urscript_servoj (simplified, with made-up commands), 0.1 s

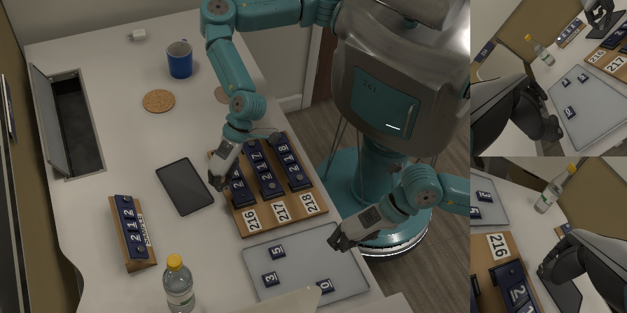R joints 110 40 -101 104 54 -67 74, 624 -167 79, 1 0 -100, 100 0 1, 4, tips 15 33 124, 16 60 125, 7 44 68. L joints 95 49 -67 105 72 -72 24, 600 188 158, 0 0 -100, -87 49 0, 22, tips 16 -21 107, 16 -73 108, 7 -44 74. Torso joints 152. Base. Camera 1214 386 1228, -46 -40 -79, -66 75 0
right: servoj([1.9116, 0.7041, -1.7589, 1.8102, 0.9460, -1.1639, 1.2830])
right: rq_move(245)
right: set_thumb([0.015, 0.033, 0.124])
right: set_index([0.016, 0.060, 0.125])
right: set_middle([0.007, 0.044, 0.068])
left: servoj([1.6602, 0.8602, -1.1637, 1.8324, 1.2499, -1.2583, 0.4243])
left: rq_move(196)
left: set_thumb([0.016, -0.021, 0.107])
left: set_index([0.016, -0.073, 0.108])
left: set_middle([0.007, -0.044, 0.074])
set_torso([0.152])
set_base([0.000, 0.000, 0.0000])

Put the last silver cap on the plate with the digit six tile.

right: servoj([1.8932, 0.6457, -1.7666, 1.8863, 0.8959, -1.2306, 1.4066])
right: rq_move(255)
right: set_thumb([0.016, 0.046, 0.120])
right: set_index([0.018, 0.049, 0.122])
right: set_middle([0.007, 0.044, 0.066])
left: servoj([1.6588, 0.8595, -1.1644, 1.8310, 1.2490, -1.2564, 0.4236])
left: set_index([0.016, -0.072, 0.108])
left: set_middle([0.007, -0.044, 0.073])
set_base([0.000, 0.000, -0.0001])
